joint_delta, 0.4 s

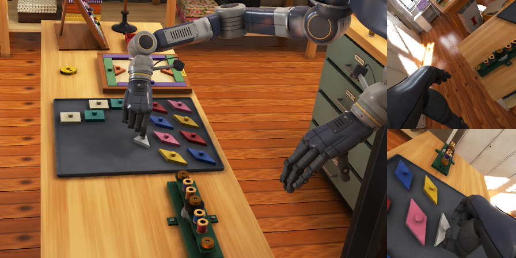R joints 46 75 -91 62 115 -66 -73, 555 -197 33, 1 6 -100, 18 98 6, 9, tips 18 30 106, 17 65 108, 6 44 74, -10 41 66, -21 39 59. L joints -94 -66 143 127 80 -112 21, 335 347 251, 0 0 -100, -100 0 0, 96, tips 15 12 123, 21 -106 124, 4 -106 125, -13 -107 122, -28 -104 102. Torso joints 549. Base. Camera 812 1149 827, -25 -84 -49, -97 23 10

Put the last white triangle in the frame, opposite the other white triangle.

R497492500490496501491501t500500500i500500500m500500500r500500500l500500500 B500500500
